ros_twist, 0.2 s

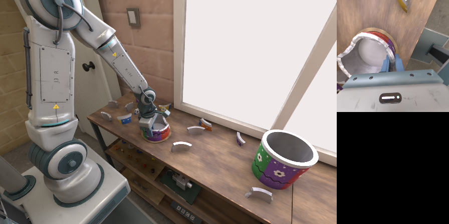R 397 -36 58, 5 2 -100, -92 -38 -5, 13. Camera 35 -432 579, 63 50 -60, 61 -80 -2

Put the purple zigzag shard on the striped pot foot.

twist: {linear: {x: -0.002, y: -0.001, z: -0.023}, angular: {x: 0.00, y: 0.00, z: 0.00}}
gripper: {position: 0.000}
